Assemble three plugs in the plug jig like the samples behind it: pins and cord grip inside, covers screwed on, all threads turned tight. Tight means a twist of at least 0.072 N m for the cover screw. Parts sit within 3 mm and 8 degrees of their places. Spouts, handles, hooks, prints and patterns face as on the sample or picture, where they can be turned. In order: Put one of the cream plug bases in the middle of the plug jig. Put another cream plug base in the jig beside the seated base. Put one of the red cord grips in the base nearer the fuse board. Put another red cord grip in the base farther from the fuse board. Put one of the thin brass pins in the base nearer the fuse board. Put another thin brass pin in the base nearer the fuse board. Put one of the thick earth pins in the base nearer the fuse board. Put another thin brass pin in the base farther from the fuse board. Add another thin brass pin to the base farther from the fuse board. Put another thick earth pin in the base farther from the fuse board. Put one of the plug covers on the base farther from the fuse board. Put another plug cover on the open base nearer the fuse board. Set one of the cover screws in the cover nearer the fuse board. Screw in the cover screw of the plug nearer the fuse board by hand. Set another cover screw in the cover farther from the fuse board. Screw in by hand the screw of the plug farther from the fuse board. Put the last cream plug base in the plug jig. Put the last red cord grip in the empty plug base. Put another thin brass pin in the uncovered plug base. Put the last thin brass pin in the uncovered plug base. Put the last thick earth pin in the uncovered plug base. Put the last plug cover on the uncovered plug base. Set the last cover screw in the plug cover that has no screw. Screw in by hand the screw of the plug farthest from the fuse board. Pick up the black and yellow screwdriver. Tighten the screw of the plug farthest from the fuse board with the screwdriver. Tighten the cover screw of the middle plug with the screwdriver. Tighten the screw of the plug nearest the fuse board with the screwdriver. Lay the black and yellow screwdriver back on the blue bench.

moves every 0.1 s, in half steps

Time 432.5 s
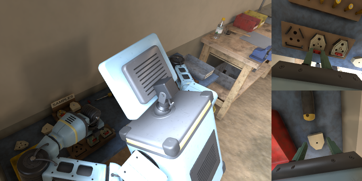C543 R501735518500600500433500574065e576674504 L460727393500600500574500567025e426663324

L498508501500502500500
L498516501501502502500
L497518500
L499516498
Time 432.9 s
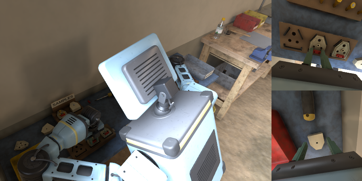C543 R501735518500600500433500574065e576674504 L460730393499600501574500567025e426664324

L500510500
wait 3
L500500500500500500510
L500500500500500500507
hold
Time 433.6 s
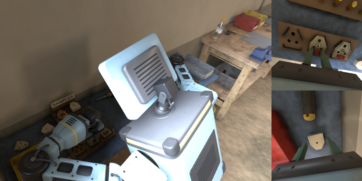C543 R501735518500600500433500574065e576674504 L460731393499600501574500567025e426665324

hold
hold
hold
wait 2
L500488500
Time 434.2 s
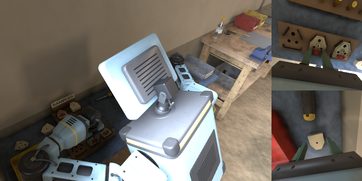C543 R501735518500600500433500574065e576674504 L460730393499600500574500567032e426665324

L499474506
L495468534
L492472566500500500489
L488484594
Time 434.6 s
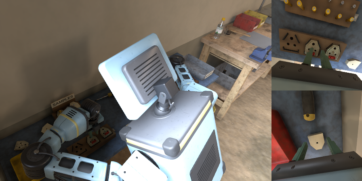C543 R501735518500600500433500574065e576674504 L459724403499600501574500567021e427662330

L485494606499500498500e517496590
L486500611e525500596
L486502608e530504593
L489506601e533508588
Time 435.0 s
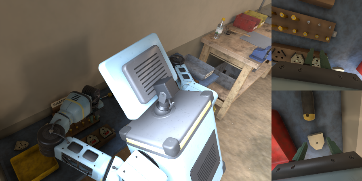C543 R501735518500600500433500574065e576673504 L456724427500600500574500567021e432662350

L487508590
L493516558
L496520525
L498516507
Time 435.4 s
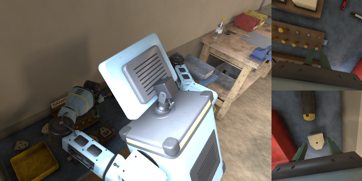C543 R501735518500600500433500574065e576674504 L455728437500600500574500567021e437665362

hold
hold
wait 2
L498510501
L497518502
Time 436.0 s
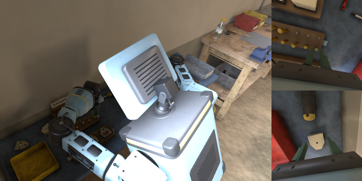C543 R501735518500600500433500574065e576674504 L455728437500600500574500567021e437665362

L497522502
L498520501
L500514500
hold
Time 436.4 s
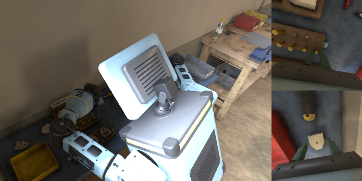C543 R501735518500600500433500574065e576674504 L454732438500600500574500567021e437668362

hold
L500500500500500500479
hold
hold
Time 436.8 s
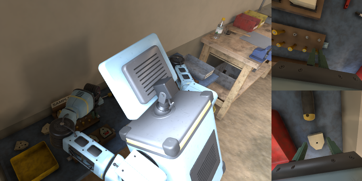C543 R501735518500600500433500574065e576674504 L454732438500600500574500567010e437668362

hold
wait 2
L500488500
L502474499
L504452492
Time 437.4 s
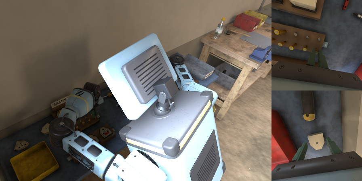C543 R501735518500600500433500574065e576674504 L454730438500600500574500567010e437666362

L511440482
L526444455
L541462429
L549478416
